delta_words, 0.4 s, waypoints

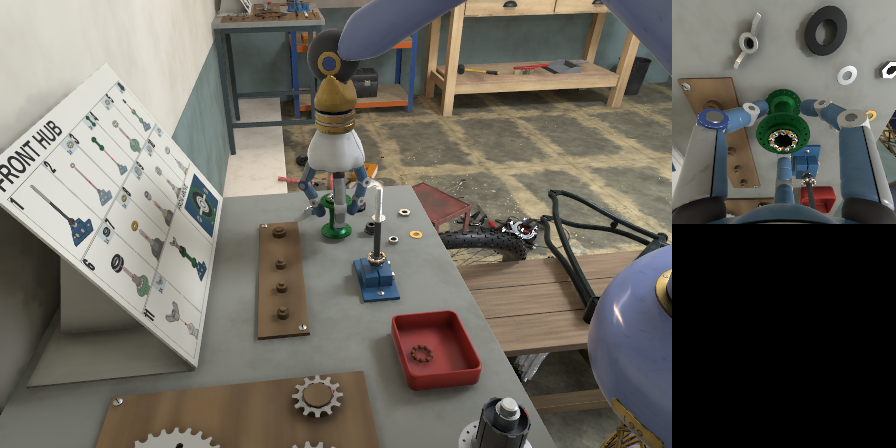R -3 410 694, 1 100 0, 91 0 -41, 43, tips 0 -29 146, 26 15 146, -27 15 146. Base. Camera 451, -1 53 85, 100 1 0

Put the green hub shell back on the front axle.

R up 1 tipaway 0 close 9t500505501i495497501m505497501 B500500500
